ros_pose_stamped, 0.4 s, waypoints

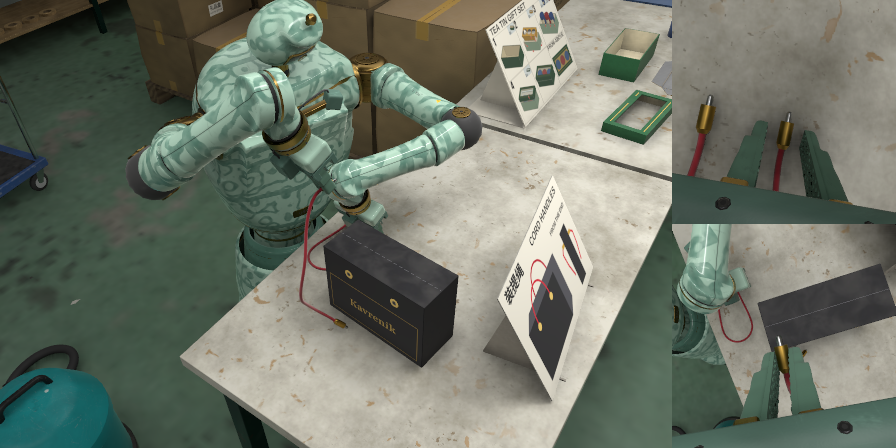R 561 -133 343, -6 41 -91, 99 17 1, 11. L 395 65 15, -11 36 -93, 96 29 0, 32. Base. Camera 1243 -482 913, -67 36 -65, 52 85 -7
right_pose: {position: {x: 0.5610, y: -0.1332, z: 0.3431}, orientation: {x: -0.629, y: -0.749, z: -0.138, w: 0.158}}
right_gripper: {position: 0.0110}
left_pose: {position: {x: 0.3947, y: 0.0649, z: 0.0149}, orientation: {x: -0.585, y: -0.787, z: -0.115, w: 0.155}}
left_gripper: {position: 0.0317}
base: {forward: 0.0000, left: 0.0000, turn_left: 0.000}

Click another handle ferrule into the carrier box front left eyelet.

right_pose: {position: {x: 0.5614, y: -0.1336, z: 0.3428}, orientation: {x: -0.629, y: -0.749, z: -0.138, w: 0.158}}
right_gripper: {position: 0.0000}
left_pose: {position: {x: 0.3945, y: 0.0647, z: 0.0113}, orientation: {x: -0.586, y: -0.788, z: -0.114, w: 0.154}}
